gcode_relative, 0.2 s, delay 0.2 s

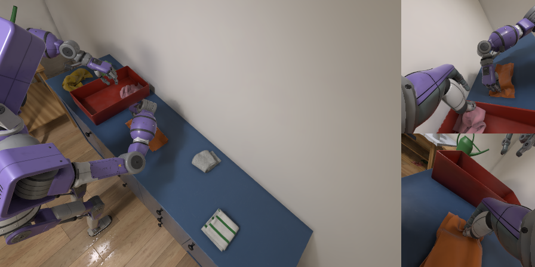R 539 13 23, 0 0 -100, 4 100 0, 0, tips 13 38 125, 17 52 126, 6 45 63, -10 43 56. L 525 163 203, 19 -25 -95, -58 75 -31, 18, tips 15 -24 124, 15 -70 126, 6 -43 75, -10 -40 66. Base. Camera 180 -614 1000, 49 26 -83, 67 -73 16

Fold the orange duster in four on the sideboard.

T1 G91 G1 X0.1 Y1.1 Z1.0
T1 M100 (thumb) -1.0 -33.0 7.0
T1 M100 (index) -4.5 33.4 7.9
T1 M100 (middle) 0.0 -2.0 7.1
T1 M100 (ring) 0.0 -3.0 6.1
T2 G91 G1 X0.0 Y0.0 Z0.0 A0.0 B0.0 C0.0 S17.0
